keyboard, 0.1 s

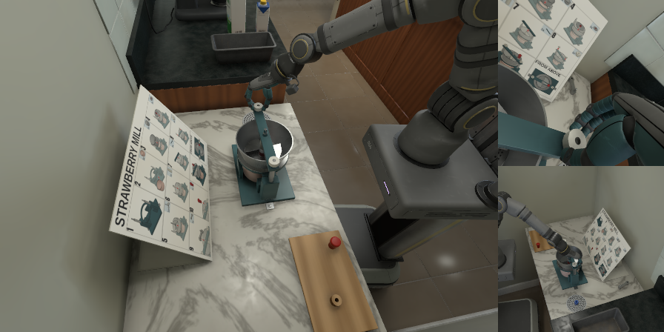R 41 472 578, 1 100 -1, -95 1 30, 20, tips 13 23 104, 20 55 105, 5 56 105. Base. Camera 666, 2 80 60, 100 -3 0

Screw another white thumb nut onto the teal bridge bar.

> w1 e10 x15 thumb 1 2 -1 index -1 -1 -1
